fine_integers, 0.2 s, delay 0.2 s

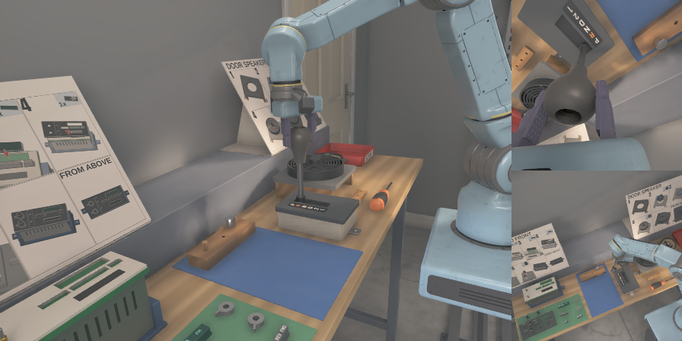R 453 265 198, 0 0 -100, 47 88 0, 55. Base. Camera 119 919 379, 52 -80 -31, -85 -52 -7
45310,26537,19841,-7651,-30442,-46,5465,0,0,0

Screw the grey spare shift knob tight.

46740,24554,19832,-20100,-24127,-66,4637,0,8,0
